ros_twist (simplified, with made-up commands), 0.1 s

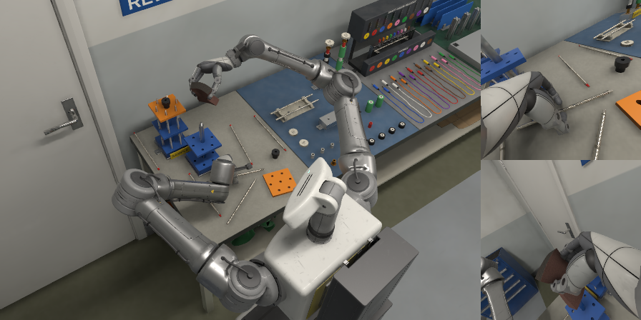R 677 -92 349, -42 76 -50, 88 48 0, 36, tips 13 20 135, 25 73 136, 7 71 136, -11 74 132. L 535 -116 10, -11 -27 -96, -92 38 0, 8, tips 17 -33 122, 18 -68 123, 7 -47 80, -11 -44 71. Base. Camera -240 538 1362, 47 -42 -78, -65 -76 1

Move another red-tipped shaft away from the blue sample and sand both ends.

right_twist: {linear: {x: 0.000, y: 0.000, z: 0.000}, angular: {x: 0.00, y: 0.00, z: 0.00}}
right_gripper: {position: 0.021}
right_thumb: {thumb_x: 0.000, thumb_y: 0.000, thumb_z: 0.000}
right_index: {index_x: 0.000, index_y: 0.000, index_z: 0.000}
right_middle: {middle_x: 0.000, middle_y: 0.000, middle_z: 0.000}
right_ring: {ring_x: 0.000, ring_y: 0.000, ring_z: 0.000}
left_twist: {linear: {x: 0.005, y: 0.148, z: 0.165}, angular: {x: 0.00, y: 0.00, z: 0.00}}
left_gripper: {position: 0.000}
left_thumb: {thumb_x: 0.010, thumb_y: -0.060, thumb_z: -0.019}
left_index: {index_x: 0.020, index_y: 0.064, index_z: -0.030}
left_middle: {middle_x: 0.000, middle_y: 0.000, middle_z: -0.020}
left_ring: {ring_x: 0.000, ring_y: 0.000, ring_z: -0.036}
cmd_vel: {linear: {x: 0.000, y: 0.000}, angular: {z: 0.00}}
